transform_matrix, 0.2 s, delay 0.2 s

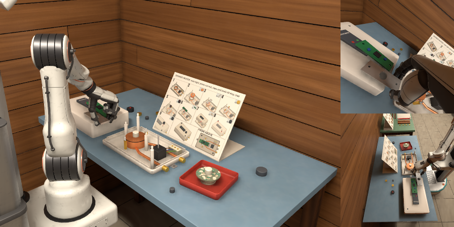R 431 332 93, -1 5 -100, 100 -1 -1, 43, tips 21 34 176, 34 99 178, 9 99 178, -14 60 80, -31 60 73. Base. Camera -384 -929 787, 64 65 -41, 72 -70 2
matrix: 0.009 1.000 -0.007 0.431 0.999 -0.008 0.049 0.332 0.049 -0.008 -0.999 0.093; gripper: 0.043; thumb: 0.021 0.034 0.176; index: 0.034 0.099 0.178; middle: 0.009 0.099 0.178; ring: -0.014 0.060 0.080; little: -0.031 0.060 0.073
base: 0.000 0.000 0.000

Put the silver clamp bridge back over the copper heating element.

matrix: 0.018 1.000 -0.013 0.431 0.998 -0.017 0.067 0.325 0.067 -0.014 -0.998 0.139; gripper: 0.029; thumb: 0.026 0.077 0.161; index: 0.031 0.078 0.172; middle: 0.008 0.078 0.170; ring: -0.015 0.061 0.080; little: -0.031 0.060 0.072
